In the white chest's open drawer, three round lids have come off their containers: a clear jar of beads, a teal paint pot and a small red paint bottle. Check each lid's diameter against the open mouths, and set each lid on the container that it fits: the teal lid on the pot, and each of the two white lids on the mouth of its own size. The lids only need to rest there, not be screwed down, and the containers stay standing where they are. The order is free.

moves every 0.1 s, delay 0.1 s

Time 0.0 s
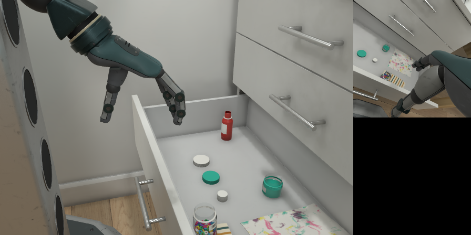C528 R483566366500600500600500503096t515488623i521606624m504606625e497435363

hold
Rm500498500
Ri498500500m500481499
Ri496500500m500456485
Ri495500500m501445462
Rm502459456
Ri498500500m502483469
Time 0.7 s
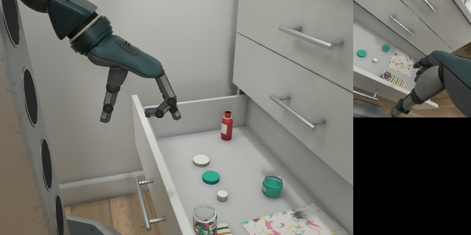C528 R483566366500600500600500503073t515488623i516605624m505548591e497435363

hold
Rm500499494
Rt500501500i500499500m500500496
R502502502500499500500t500511501i500489501m500500497
R504506506500498500500t500515501i500488501
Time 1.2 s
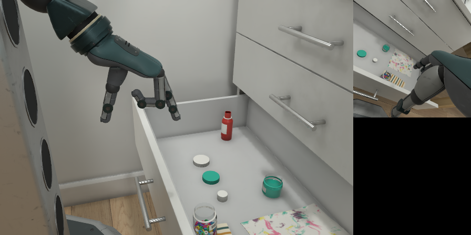C528 R483566366500600500600500503066t515491624i516601625m506544575e497436363

R508512512501496500500t500515501i500485501
R512518518501495500500t500513500i500486500
R515524524501494500500t500505500i500495500
R519528529502493500500t500517499i500485499m500500497
R521532532502492500500t500505500i500495500m500500499
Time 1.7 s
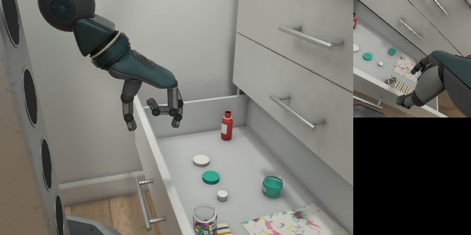C528 R490576376500600502599500512037t515511624i516582625m506544574e498443373

R523533534502492500500t501517498i501483498m500500498
R523534535502493500500t500496500i500504500m500500501
R523534536502494500500
R523534535502494501500i499509501
R523533535502495501500m500500501
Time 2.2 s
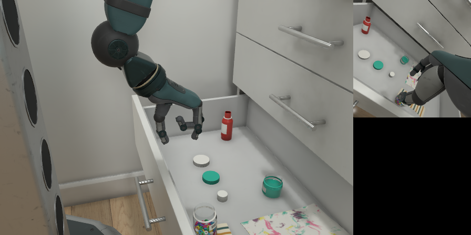C528 R502594393498600505597500524034t515513624i516580625m506544574e496456387

R523533535502496500500t500499500
R523533535502496500500
R522533534502496500500
R521531533502497500500
R519528530502497500500
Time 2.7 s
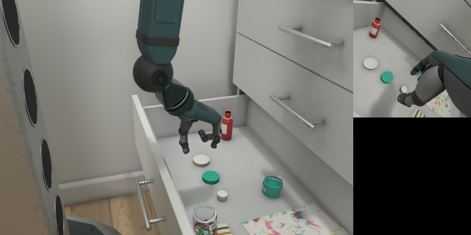C528 R514611411497600508595500531035t515512624i515581625m506544574e492470395

R517524526
R513520521501499500500
R511516516501499500500
R507510511
hold
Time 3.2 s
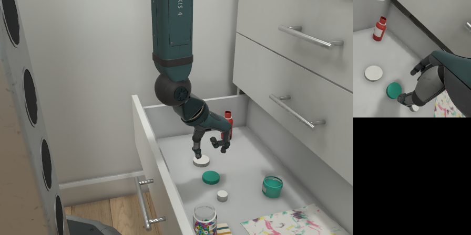C528 R521621420496599509594500533035t515512624i515581625m506544574e488481398

hold
R500500500
hold
R500503500
R500509500e500509500
R500518500e500518500
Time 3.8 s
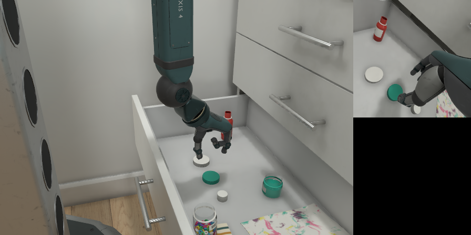C528 R521622421496599510594500534035t515512624i515581625m506544574e488483398

R499525500e500525500
R500526500e499527500
R499525500e499526499
R500520500e500520500
R500512500e502512501
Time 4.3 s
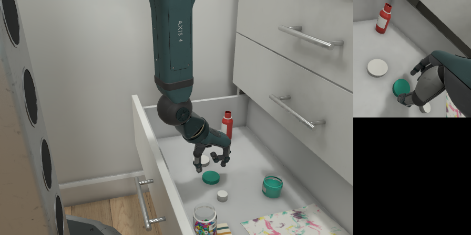C528 R520634421496599510594500534035t515512624i515581625m506544574e487495398

hold
hold
hold
hold
hold
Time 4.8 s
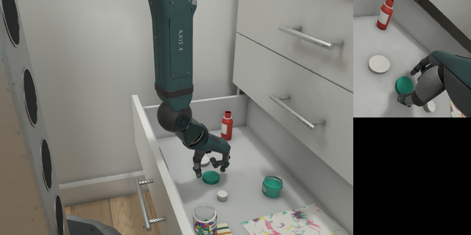C528 R521636421496599510594500533035t515512624i515581625m506544574e488496398

R501505500
R501509500
R500511500
R500509500
hold
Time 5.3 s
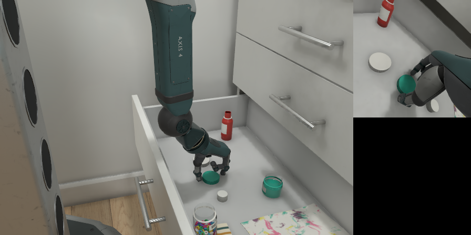C528 R521640421496599510594500533035t515512624i515581625m506544574e487500398

hold
Rt500506500i500495500
hold
Ri500495500
Rt500504500i500495500
Rt500504500i500495500
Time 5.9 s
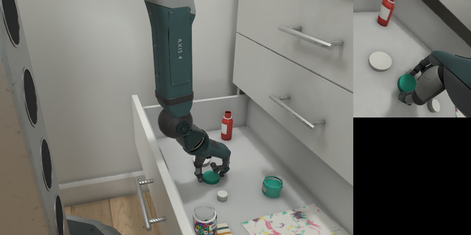C528 R521640421496599510594500533028t515517624i515576626m506544574e487500397

Ri500495500
Rt500502500i500497500
Rt500506499i501493499m500500498
Rt500507499i501492498m500500497
Rt500509499i501490498m500500497
Rm500500497
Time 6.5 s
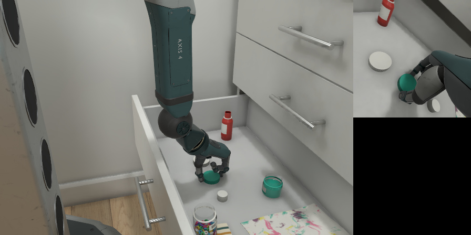C528 R521640421496599510594500533025t515518624i515574625m506544572e487500397

Rm500500497
Rm500500497
R500500500
R500495500i501492499m500500497
R502488499
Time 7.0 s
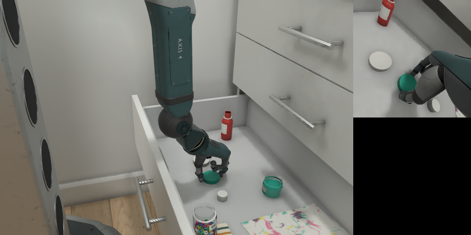C528 R521639421496599510594500533025t515518624i515573625m506544567e487500398

R508482496500502499500m500500497
R515479491500504499500
R525478486500506500500m500501497
R534476481500507499500
R542477478500508499500
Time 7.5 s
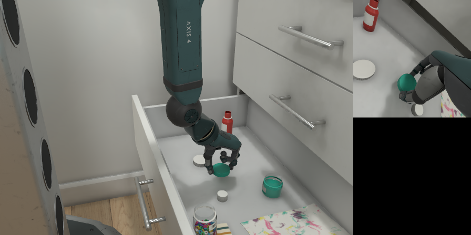C528 R530629416498599510596499527026t515518624i515574625m506545563e492490393

R545480476500509499500
R546487478500508500500
R543494482500506500500
R537501489499504501500
R529505495499502501500
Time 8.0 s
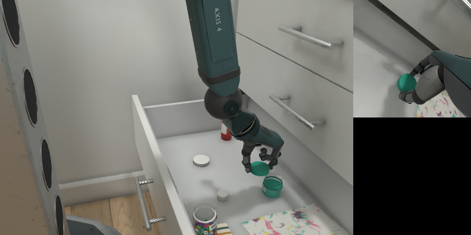C528 R552623406499599511599500515026t515518624i515574625m506545563e495489384

R520507498
R512508499
R505506500500500500500
R502502500
R500500500
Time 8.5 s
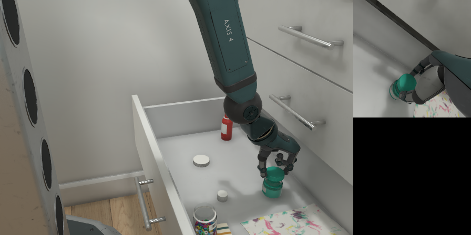C528 R558626406498599510599500514026t515518624i515574625m506545563e494494383

hold
Rt501509499
R499501500
R499503500
R500504500
R500504500
R500504500
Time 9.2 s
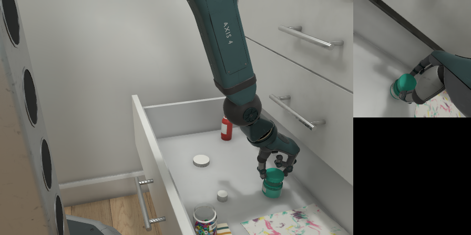C528 R558628406498599510599500514026t515519624i515574625m506545563e494496383

R500505500
hold
hold
hold
Rt501504499i500496499
Rt500501500i500499500
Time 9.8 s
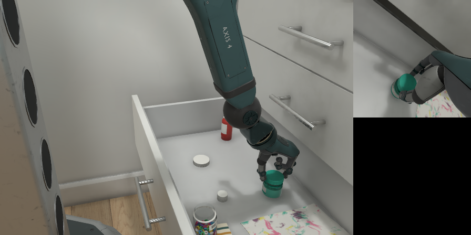C528 R558629406498599510599500514026t515518624i515574625m506545563e494497383

Rt500498500i500502500
Rt500496500i500504500
Rt500494500i500506500m500499503
Rt500496500m500499507
Rm500498507
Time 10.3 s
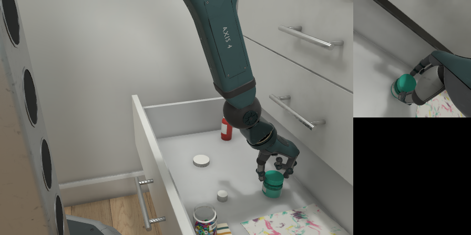C528 R558629406498599510599500514033t515513624i515579625m506544564e494497383

Rm500500506
Rm500500505
hold
hold
R499496498
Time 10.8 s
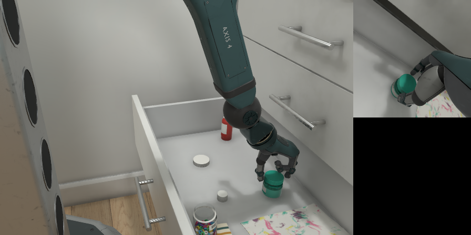C528 R558629406498599510599500514035t515512624i515581625m506543573e494497383

R496491496500501499500t500505500i500495500m500500501
R489488495501500498500
R480488494501499496500t500505500i500495500
R469488492500498494500t500504500i500495500
R462489490500498493500t500504500i500495500
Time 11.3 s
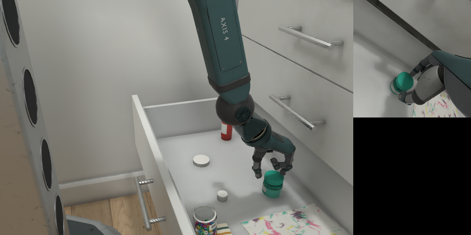C528 R552624404503599511599496515027t515517624i515576625m506543574e496489383

R460491491500497494500t500504500
R463493494499496496500t500501500
R470496497497495498500t500505499i500494499m500500498
R475500499495493500500t500502500i500498500m500501500
R478505501493492502500i500501500
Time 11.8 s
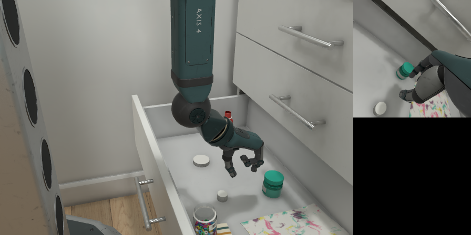C528 R535620400510599508597488522019t516522624i515569625m506543573e496484385

R481508503492491504500m500500501
R485512503493491504500
R490515504494492504500
R493520503495494503500
R496523503497496502500
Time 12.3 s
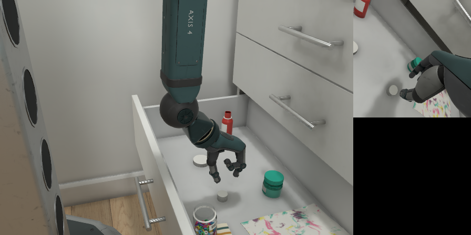C528 R527626401504600497593498536020t515522625i515571625m506543574e495487387

R498521501498498502500
R499516501
R500508500
hold
R500500500
